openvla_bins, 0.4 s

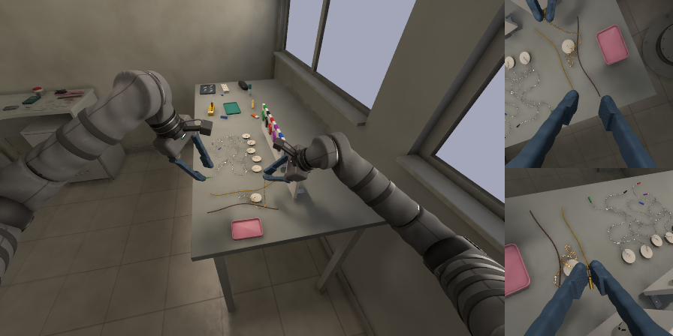R 56 22 704, -55 26 79, 17 -89 41, 4. L -140 5 580, 28 59 76, -37 79 -48, 30. Camera 1434, 0 -75 -66

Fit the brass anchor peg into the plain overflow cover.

134 125 143 127 156 78 0 128 128 128 128 128 128 62
